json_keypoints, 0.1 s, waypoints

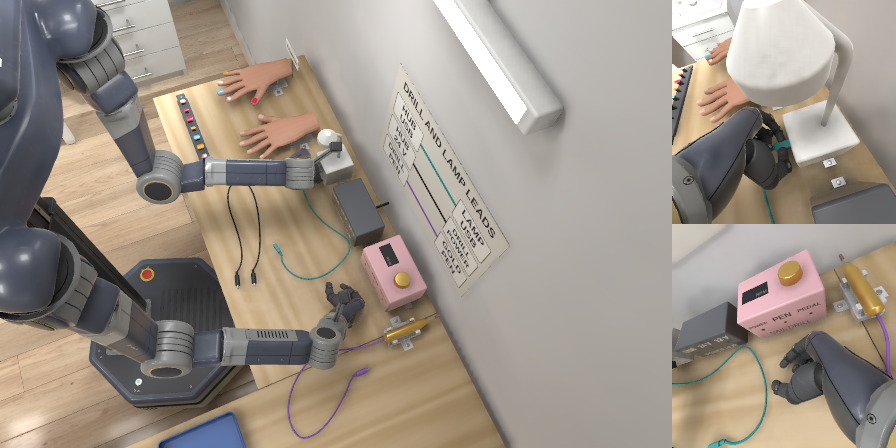R 536 -77 828, -28 78 -55, 90 2 -43, 12, tips 15 28 125, 15 66 125, 6 44 74, -10 41 66, -21 39 60. L 504 239 825, 41 1 -91, 39 -90 17, 0, tips 16 -39 105, 19 -60 108, 6 -45 63, -10 -43 55, -22 -42 51. Base. Camera 426 -469 2069, 9 41 -91, 100 -7 6
{"right": {"points": [568.9, -171.3, 894.6, 521.2, -77.5, 834.8, 549.8, -76.8, 821.3], "thumb": [15.3, 28.0, 124.6], "index": [15.4, 65.6, 125.5], "middle": [6.4, 43.6, 73.9], "ring": [-9.7, 40.6, 66.2], "little": [-21.4, 39.0, 59.7]}, "left": {"points": [455.2, 237.9, 934.1, 508.3, 229.9, 826.3, 500.5, 248.0, 823.0], "thumb": [15.9, -38.6, 104.8], "index": [19.1, -59.8, 107.6], "middle": [6.3, -44.8, 62.7], "ring": [-10.2, -43.5, 55.4], "little": [-22.2, -42.0, 50.6]}, "base": [0.0, 0.0, 0.000]}

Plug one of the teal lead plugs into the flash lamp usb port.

{"right": {"points": [569.9, -170.6, 894.6, 521.4, -77.2, 834.7, 550.5, -76.5, 820.8], "thumb": [15.4, 28.1, 124.7], "index": [15.2, 66.3, 125.4], "middle": [6.3, 43.7, 73.7], "ring": [-9.7, 40.6, 66.3], "little": [-20.8, 39.3, 58.0]}, "left": {"points": [453.1, 238.5, 934.2, 506.6, 229.6, 826.7, 498.5, 248.5, 823.1], "thumb": [20.3, -54.1, 95.2], "index": [21.5, -44.2, 98.1], "middle": [6.3, -45.0, 63.3], "ring": [-10.3, -43.6, 55.5], "little": [-21.8, -42.0, 50.6]}, "base": [0.1, 0.0, 0.000]}
